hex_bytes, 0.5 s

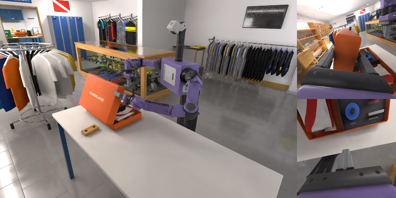R -172 535 1488, 0 100 0, -68 0 74, 0. L -204 481 1142, -71 0 71, 63 45 63, 72. Base. Camera 776, 1 41 91, 100 -2 0

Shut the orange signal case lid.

800800800800800800FFF7FDB1E811810812B503B2800800800
